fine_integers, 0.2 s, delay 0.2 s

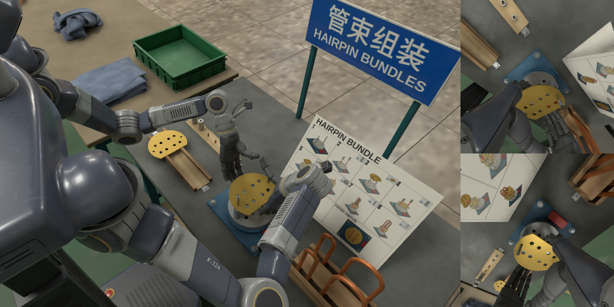R 493 -166 185, -1 95 -31, -7 -31 -95, 96, tips 15 -36 106, 21 130 107, 4 131 108, -12 131 104, -30 124 85. L 492 -118 183, -4 -95 -30, 7 -31 95, 96, tips 15 36 106, 21 -129 108, 4 -130 108, -12 -131 104, -31 -125 83. Base. Camera 71 -527 942, 42 50 -76, 77 -63 1
49290,-16591,18452,-18903,644,562,9600,1515,-3626,10620,2070,12964,10728,390,13064,10826,-1212,13141,10406,-3026,12397,8474,49227,-11798,18345,18799,333,-879,9600,1508,3641,10589,2124,-12944,10758,398,-13036,10794,-1218,-13145,10424,-3072,-12510,8329,0,0,0

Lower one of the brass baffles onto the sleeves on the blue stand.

49192,-16928,16324,-18884,658,466,9600,1532,-3620,10624,2037,12876,10790,389,13027,10861,-1251,12826,10590,-3047,12537,8383,49156,-11488,16178,18839,189,-845,9600,1502,3636,10587,2089,-12745,10897,399,-13039,10787,-1189,-12978,10542,-3042,-12498,8413,8,0,-1
